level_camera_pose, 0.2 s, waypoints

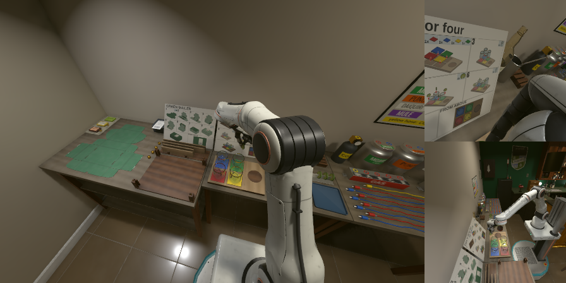R 189 606 621, 3 100 0, 96 -3 29, 0, tips 21 56 176, 23 77 178, 9 64 90, -14 60 79, -31 59 73. Base. Camera 816, 0 69 72, 100 0 0
R547652405503600500596497529000t500500500i500500500m500500500r500500500l500500500 B500500500

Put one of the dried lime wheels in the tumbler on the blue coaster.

R531651408502600501592498539000t502512496i502488495l501500500
